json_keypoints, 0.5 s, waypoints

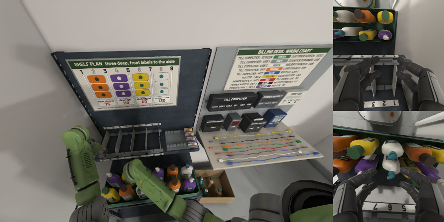R 395 123 908, 21 2 -98, -14 99 -1, 53, tips 18 -34 146, 18 34 147, -18 34 146, -18 -34 146. L 491 366 1045, 16 6 -99, 0 100 6, 37, tips 19 27 147, 18 -27 147, -18 -27 146, -18 27 146. Base. Camera 116 -7 1692, 75 -8 -65, -11 -99 0
{"right": {"points": [369.5, 120.6, 1025.1, 399.6, 86.9, 908.2, 389.4, 158.9, 907.4], "thumb": [18.4, -34.4, 146.4], "index": [18.4, 34.2, 146.7], "middle": [-18.4, 34.4, 146.3], "ring": [-18.4, -34.3, 146.5]}, "left": {"points": [471.8, 358.1, 1163.1, 490.5, 394.4, 1046.7, 490.6, 337.1, 1043.0], "thumb": [18.8, 26.5, 146.8], "index": [18.4, -26.9, 146.6], "middle": [-18.4, -26.9, 146.3], "ring": [-18.4, 26.6, 146.2]}, "base": [0.0, 0.0, 0.000]}

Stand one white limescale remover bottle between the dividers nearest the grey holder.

{"right": {"points": [355.7, 127.4, 1000.0, 388.2, 95.0, 883.3, 377.1, 166.9, 883.0], "thumb": [18.4, -34.5, 146.3], "index": [18.4, 34.2, 146.6], "middle": [-18.4, 34.1, 146.3], "ring": [-18.4, -34.1, 146.4]}, "left": {"points": [472.3, 358.0, 1162.7, 491.0, 394.5, 1046.3, 491.1, 336.7, 1042.6], "thumb": [18.8, 26.0, 146.8], "index": [18.4, -27.4, 146.6], "middle": [-18.4, -26.5, 146.2], "ring": [-18.4, 26.7, 146.2]}, "base": [0.0, 0.1, 0.000]}
